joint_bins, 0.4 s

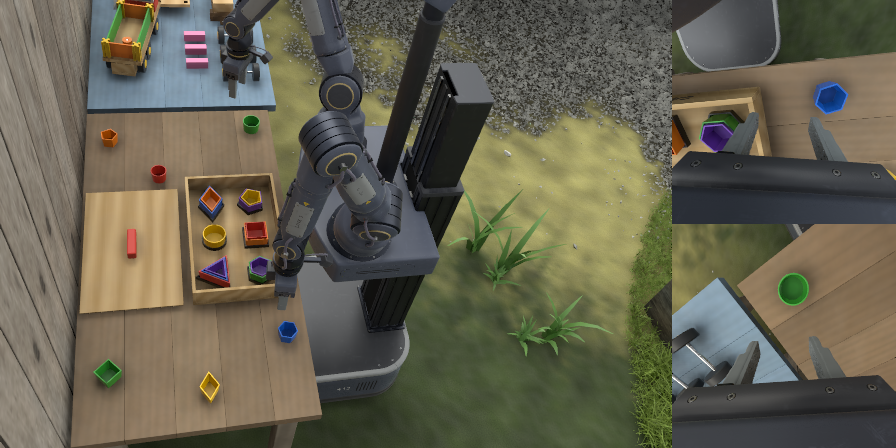R joints 18 19 -28 118 -11 32 -6, 300 -438 131, 0 0 -100, 48 88 0, 59. L joints -13 29 -30 144 -41 8 16, 259 247 88, 0 -1 -100, 19 98 -1, 61. Torso joints 519. Base. Camera 482 1043 1439, -23 -58 -79, -97 19 14

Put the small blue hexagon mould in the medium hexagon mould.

128 128 128 128 128 128 128 137 199 121 146 114 109 130 72 141 128 128 128 128
